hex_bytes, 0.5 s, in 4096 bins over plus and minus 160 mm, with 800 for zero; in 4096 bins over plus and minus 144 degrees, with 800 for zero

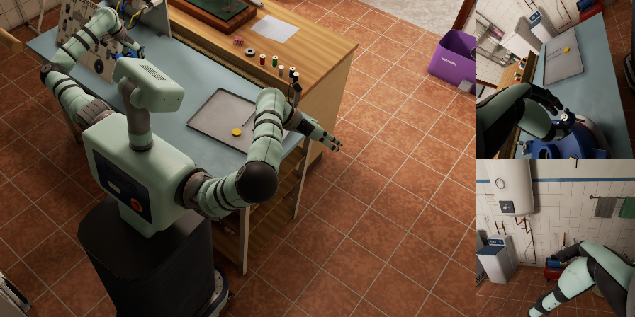R 258 959 840, 58 71 40, 59 -2 -81, 81, tips 13 -10 103, 18 89 104, 3 90 105. L -410 1184 1421, -18 98 -1, -98 -18 -3, 25, tips 13 -20 105, 21 -57 105, 6 -58 105. Base. Camera 1438, 1 79 62, 100 -1 0

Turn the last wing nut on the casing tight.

7FC8037FF8008008000008008008008008008008008008007FE83F7C68038A2481B168008008007F68027F8800800800800800800
